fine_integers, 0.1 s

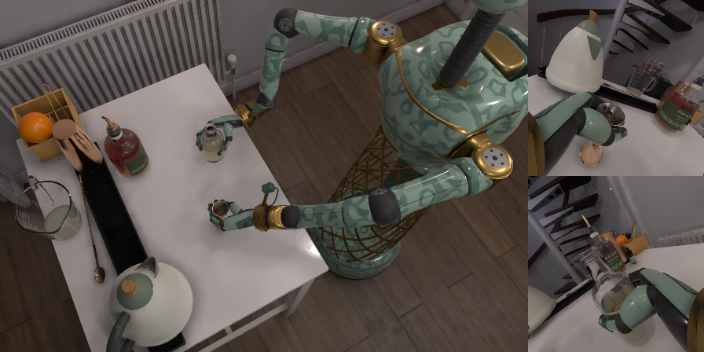R 522 -238 55, 71 65 -26, 67 -74 -1, 40, tips 12 14 103, 18 65 104, 4 68 105. L 584 -81 79, 24 -89 -38, -96 -29 7, 0, tips 12 -33 104, 17 -48 104, 4 -43 104. Camera 679 300 1084, -22 -36 -91, -88 48 2
52217,-23762,5538,-20434,-7840,-15643,4024,1207,1388,10347,1843,6548,10424,362,6795,10486,58392,-8107,7924,17482,-12406,11117,21,1235,-3267,10355,1712,-4780,10410,351,-4316,10414

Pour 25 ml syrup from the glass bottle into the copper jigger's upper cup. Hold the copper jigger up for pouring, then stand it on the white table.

52253,-23804,5450,-20451,-7851,-15630,2540,1307,2888,10147,1743,5548,10324,362,6196,10386,58381,-8083,7917,17480,-12397,11124,0,1235,-3467,10255,1712,-4680,10410,353,-4281,10402
